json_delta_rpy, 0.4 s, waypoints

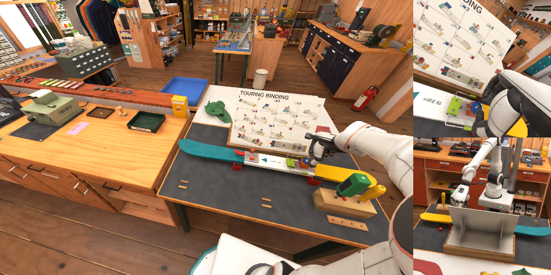R 594 -114 139, 0 1 -100, 99 -13 0, 21, tips 24 37 155, 24 96 157, 9 62 105, -14 57 93, -30 56 83. Base. Camera 17 185 700, 66 25 -70, 36 -93 0

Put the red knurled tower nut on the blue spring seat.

{"arm": {"position": {"x": 0.0, "y": 0.9, "z": 8.4}, "rotation": {"roll": 0.0, "pitch": 0.2, "yaw": 0.1}, "thumb": {"thumb_x": 0.0, "thumb_y": 0.8, "thumb_z": 0.0}, "index": {"index_x": 0.0, "index_y": -0.1, "index_z": 0.0}, "middle": {"middle_x": 0.0, "middle_y": 0.0, "middle_z": -0.1}, "ring": {"ring_x": 0.0, "ring_y": 0.3, "ring_z": 0.6}, "little": {"little_x": 0.9, "little_y": -0.9, "little_z": 0.8}}, "base": {"forward": 0.0, "left": -0.1, "turn_left": 0.0}}
